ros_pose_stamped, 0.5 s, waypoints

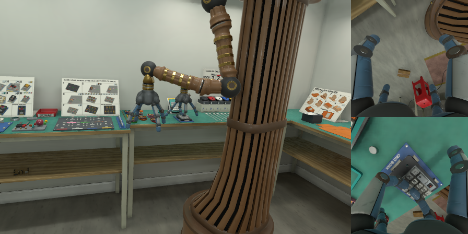R 564 -25 813, 0 0 -100, -94 34 0, 9, tips 0 -15 163, 126 0 171, 0 14 163, -135 0 167. L 199 538 915, 0 0 -100, 0 -100 0, 195, tips 0 110 179, 110 0 179, 0 -110 179, -110 0 179. Base. Camera -855 1211 1276, 75 -62 -25, -62 -78 7
right_pose: {position: {x: 0.5639, y: -0.0252, z: 0.8133}, orientation: {x: 0.576, y: -0.817, z: 0.001, w: 0.001}}
right_gripper: {position: 0.0095}
right_thumb: {thumb_x: 0.0000, thumb_y: -0.0152, thumb_z: 0.1631}
right_index: {index_x: 0.1261, index_y: 0.0000, index_z: 0.1715}
right_middle: {middle_x: -0.0002, middle_y: 0.0138, middle_z: 0.1635}
right_ring: {ring_x: -0.1350, ring_y: 0.0000, ring_z: 0.1669}
left_pose: {position: {x: 0.1990, y: 0.5385, z: 0.9147}, orientation: {x: 1.000, y: 0.000, z: -0.001, w: 0.000}}
left_gripper: {position: 0.1954}
left_thumb: {thumb_x: 0.0000, thumb_y: 0.1098, thumb_z: 0.1788}
left_index: {index_x: 0.1098, index_y: 0.0000, index_z: 0.1788}
left_middle: {middle_x: 0.0000, middle_y: -0.1098, middle_z: 0.1788}
left_ring: {ring_x: -0.1098, ring_y: 0.0000, ring_z: 0.1788}
base: {forward: 0.0000, left: 0.0000, turn_left: 0.000}

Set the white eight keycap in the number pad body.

right_pose: {position: {x: 0.5639, y: -0.0257, z: 0.8130}, orientation: {x: 0.570, y: -0.821, z: 0.001, w: 0.002}}
right_gripper: {position: 0.0097}
right_thumb: {thumb_x: 0.0000, thumb_y: -0.0163, thumb_z: 0.1631}
right_index: {index_x: 0.1262, index_y: 0.0000, index_z: 0.1714}
right_middle: {middle_x: -0.0002, middle_y: 0.0149, middle_z: 0.1632}
right_ring: {ring_x: -0.1357, ring_y: 0.0000, ring_z: 0.1666}
left_pose: {position: {x: 0.1989, y: 0.5380, z: 0.9150}, orientation: {x: 1.000, y: 0.000, z: -0.001, w: -0.001}}
base: {forward: 0.0004, left: 0.0007, turn_left: 0.000}
